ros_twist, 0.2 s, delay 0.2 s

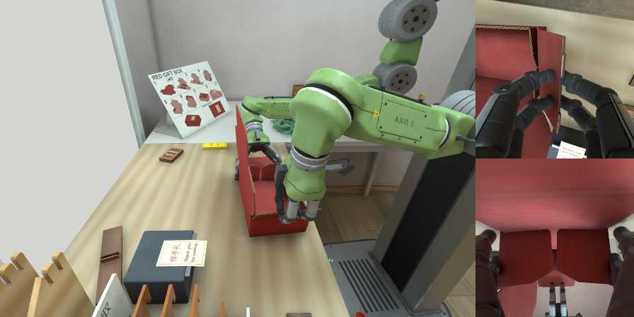R 515 -89 810, -1 79 -62, -100 0 1, 126, tips 18 -78 145, 18 78 145, -18 77 144, -18 -78 144. L 513 194 909, 2 -24 -97, -1 97 -24, 0, tips 18 8 147, 18 -7 146, -18 -7 146, -18 8 147. Base. Camera 662 552 1258, -10 -85 -51, -99 12 -1

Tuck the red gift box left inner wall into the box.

right_twist: {linear: {x: 0.000, y: 0.000, z: 0.000}, angular: {x: 0.00, y: 0.00, z: 0.00}}
right_gripper: {position: 0.126}
right_thumb: {thumb_x: 0.000, thumb_y: 0.000, thumb_z: 0.000}
right_index: {index_x: 0.000, index_y: 0.000, index_z: 0.000}
right_middle: {middle_x: 0.000, middle_y: 0.000, middle_z: 0.000}
right_ring: {ring_x: 0.000, ring_y: 0.000, ring_z: 0.000}
left_twist: {linear: {x: 0.002, y: -0.059, z: -0.002}, angular: {x: 0.60, y: -0.01, z: 0.00}}
left_gripper: {position: 0.000}
left_thumb: {thumb_x: 0.000, thumb_y: 0.000, thumb_z: 0.000}
left_index: {index_x: 0.000, index_y: 0.005, index_z: 0.000}
left_middle: {middle_x: 0.000, middle_y: 0.000, middle_z: 0.000}
left_ring: {ring_x: 0.000, ring_y: 0.000, ring_z: 0.000}
cmd_vel: {linear: {x: 0.000, y: 0.000}, angular: {z: 0.00}}
